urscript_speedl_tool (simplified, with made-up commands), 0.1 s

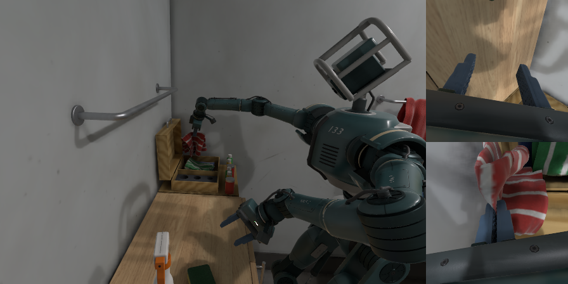R -92 384 1374, -19 89 41, -7 41 -91, 3. L 72 485 630, -66 69 29, -63 -72 28, 58. Base. Camera 585, 1 30 95, 100 -3 0

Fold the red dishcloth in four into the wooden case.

right: speedl(in_tool([-0.005, -0.025, 0.020, 0.12, 0.06, 0.04]), a=5)
right: rq_move(255)
left: speedl(in_tool([0.000, 0.000, 0.000, 0.00, 0.00, 0.00]), a=5)
left: rq_move(120)
set_base([0.000, 0.000, 0.00])
